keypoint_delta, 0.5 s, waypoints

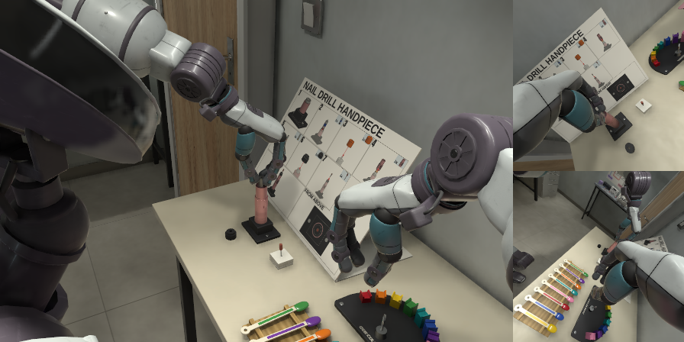R 152 432 474, 1 100 0, -55 1 83, 17, tips 21 39 153, 34 77 155, 9 77 154. L 13 481 802, 0 100 1, -97 0 -23, 3, tips 21 -45 152, 33 -69 155, 8 -67 154. Camera 628, 0 51 86, 100 -1 0

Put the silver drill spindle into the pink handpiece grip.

R500500500502500497497500504t500500500i500501500m500500500 L500505500504499501496499499t500497499i499502499m500502499
